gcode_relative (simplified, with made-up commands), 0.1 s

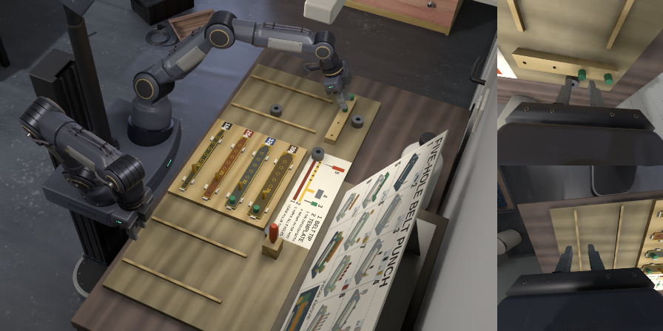R 386 -400 196, 0 0 -100, 0 100 0, 30. L 677 370 89, 41 4 -91, -9 100 0, 31. Base. Camera 1013 -1100 1524, -27 58 -77, 91 42 1

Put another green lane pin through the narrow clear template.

T2 G91 G1 X0.2 Y1.5 Z-4.7
